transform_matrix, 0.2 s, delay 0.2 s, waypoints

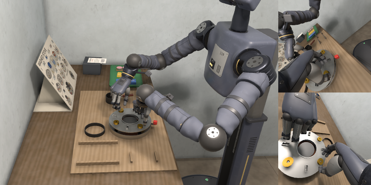R 528 -107 949, 0 0 -100, 78 63 0, 38, tips 15 20 125, 24 73 125, 6 74 126, -10 40 66, -22 39 60. L 449 30 949, 0 0 -100, 20 98 0, 38, tips 15 -20 124, 24 -73 125, 6 -73 125, -10 -40 66, -22 -39 59. Base. Camera 798 1145 1732, -24 -84 -48, -97 24 5
right matrix: -0.629 0.777 0.000 0.528 0.777 0.629 -0.001 -0.107 0.000 0.000 -1.000 0.949; gripper: 0.038; thumb: 0.015 0.020 0.125; index: 0.024 0.073 0.125; middle: 0.006 0.074 0.126; ring: -0.010 0.040 0.066; little: -0.022 0.039 0.060
left matrix: -0.980 0.200 0.000 0.449 0.200 0.980 -0.003 0.030 0.000 -0.003 -1.000 0.949; gripper: 0.038; thumb: 0.015 -0.020 0.124; index: 0.024 -0.073 0.125; middle: 0.006 -0.073 0.125; ring: -0.010 -0.040 0.066; little: -0.022 -0.039 0.059
base: 0.000 0.000 0.000

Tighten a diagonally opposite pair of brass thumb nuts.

right matrix: -0.626 0.780 -0.001 0.528 0.780 0.626 0.000 -0.107 0.001 0.000 -1.000 0.951; gripper: 0.037; thumb: 0.014 0.021 0.124; ring: -0.010 0.040 0.065; little: -0.021 0.039 0.059
left matrix: -0.978 0.208 0.000 0.450 0.208 0.978 -0.002 0.030 0.000 -0.002 -1.000 0.951; little: -0.021 -0.039 0.059
